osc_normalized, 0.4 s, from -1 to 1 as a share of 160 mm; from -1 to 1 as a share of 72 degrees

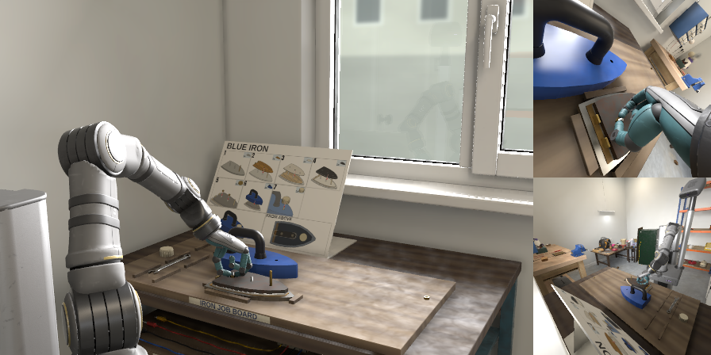R 483 4 37, 0 0 -100, 35 -94 0, 2, tips 13 27 90, 16 46 92, 6 38 53. Base. Camera -578 -574 498, 89 42 -19, 42 -91 -1

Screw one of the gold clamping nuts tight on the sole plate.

[-0.002, 0.001, -0.006, 0.000, 0.000, -0.122, 1.00, 0.000, 0.000, 0.000, 0.000, 0.000, 0.000, 0.000, 0.000, 0.000, 0.000, 0.000, 0.000]
